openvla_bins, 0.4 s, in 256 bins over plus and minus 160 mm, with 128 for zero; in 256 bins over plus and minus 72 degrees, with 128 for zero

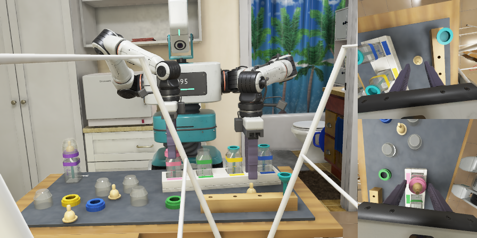R -19 104 1081, 5 98 18, 5 -18 98, 67. L 209 152 972, 5 98 19, -5 19 -98, 46. Base. Camera 1285, -5 -98 -18

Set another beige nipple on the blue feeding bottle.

128 128 128 128 128 128 134 129 129 127 128 128 128 92 128 128 128
